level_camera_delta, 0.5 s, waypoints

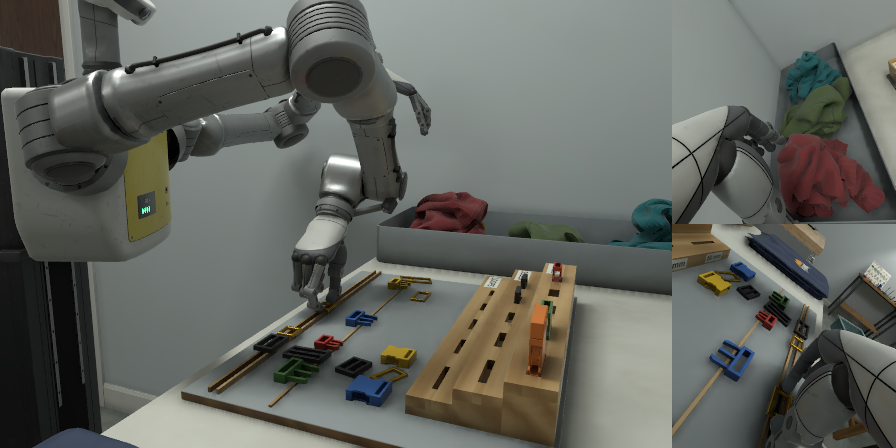R -21 307 863, -2 100 -4, -46 -4 -89, 17, tips 16 26 122, 18 71 123, 7 47 78, -10 44 70. L 142 35 1309, 0 100 0, -100 0 3, 104, tips 9 10 133, 25 -112 135, 6 -113 135, -11 -113 131. Base. Camera 329, 0 19 98, 100 0 0

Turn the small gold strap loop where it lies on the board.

R500490500500528501484t500505499i500496499m500500493r500500494 L500500500500500500500
